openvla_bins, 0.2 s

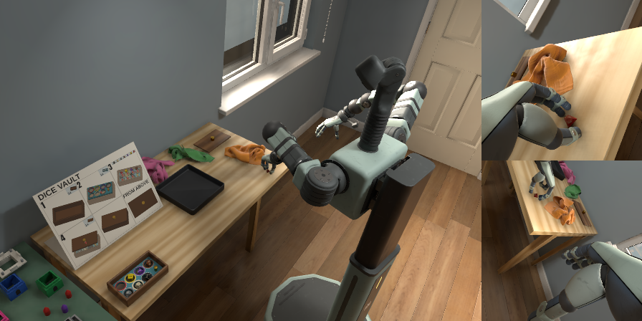R 432 -120 1950, -9 79 61, -99 -12 0, 81, tips 13 -10 103, 18 89 104, 3 90 105, -11 90 102. L 134 45 1874, -8 78 62, 53 56 -63, 26, tips 13 -20 105, 20 -59 106, 5 -59 105, -8 -34 56. Base. Camera 1194, 8 -78 -62

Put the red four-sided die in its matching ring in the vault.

128 128 128 128 128 128 255 128 128 128 128 128 128 128 128 128 128 128 128 128 127 128 128 128 128 71 128 126 128 128 131 128 128 130 129 128 128 128 128 128 128
